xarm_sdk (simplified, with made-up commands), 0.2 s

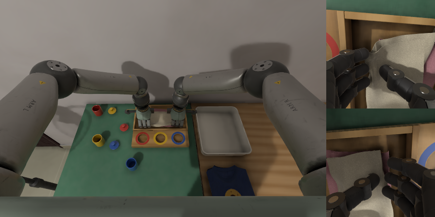R 566 -76 52, 5 1 -100, -100 0 -5, 6, tips 0 -10 144, 23 18 146, 0 13 147, -23 8 147. L 569 100 51, 6 1 -100, 100 1 6, 13, tips 0 7 144, 23 -24 146, 0 -24 147, -23 -22 147. Base. Camera 130 0 799, 58 0 -82, 0 -100 0
right.set_servo_cartesian([565.8, -76.2, 51.8, -177.1, 0.8, -89.8])
right.set_gripper_position(38)
right.move_thumb(0.0, -10.4, 144.0)
right.move_index(23.0, 18.0, 146.2)
right.move_middle(0.0, 13.0, 147.0)
right.move_ring(-23.0, 7.7, 146.7)
left.set_servo_cartesian([569.0, 100.5, 51.0, 176.7, -0.4, 90.4])
left.set_gripper_position(88)
left.move_thumb(0.0, 7.1, 144.3)
left.move_index(23.0, -24.3, 146.4)
left.move_middle(0.0, -23.6, 146.7)
left.move_ring(-23.0, -21.6, 146.7)
base.move(0.0, 0.0, 0.0)

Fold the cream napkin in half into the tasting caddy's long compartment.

right.set_servo_cartesian([565.5, -78.1, 79.6, -177.0, 0.8, -89.8])
right.set_gripper_position(338)
right.move_thumb(0.0, -37.5, 145.2)
right.move_index(23.0, 36.2, 146.7)
right.move_middle(0.0, 32.1, 147.1)
right.move_ring(-23.0, 35.4, 146.9)
left.set_servo_cartesian([569.9, 104.3, 72.9, 176.7, -0.1, 91.2])
left.set_gripper_position(478)
left.move_thumb(0.0, 45.3, 145.8)
left.move_index(23.0, -46.8, 146.5)
left.move_middle(0.0, -46.2, 146.7)
left.move_ring(-23.0, -44.0, 147.2)
